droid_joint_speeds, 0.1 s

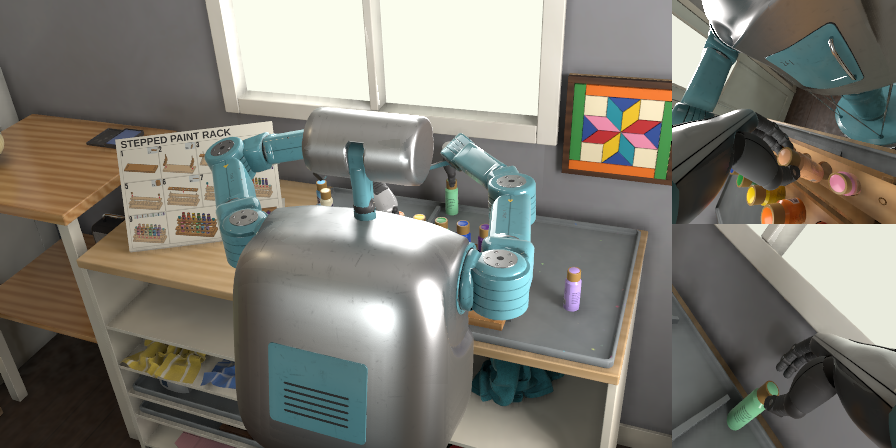R joints 101 -4 -93 40 55 -36 43, 777 52 126, 32 11 -94, 88 32 34, 39, tips 15 20 125, 24 74 125, 6 74 126. L joints 106 42 -75 124 115 -73 -41, 378 76 193, 16 0 -99, 50 86 8, 21, tips 14 -29 124, 24 -66 125, 7 -65 125. Torso joints 179. Base. Camera -887 -479 1082, 75 40 -53, 41 -91 -10

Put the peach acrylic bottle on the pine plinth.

[0.00, 0.00, 0.00, 0.00, 0.00, 0.00, 0.00, 0.59, 0.000, 0.000, 0.000, 0.000, 0.000, 0.000, 0.000, 0.000, 0.000, -0.15, 0.05, -0.08, 0.07, -0.17, 0.09, -0.04, 0.93, 0.000, 0.000, 0.000, 0.000, 0.000, 0.000, 0.000, 0.000, 0.000, 0.000, 0.000, 0.000, 0.00]
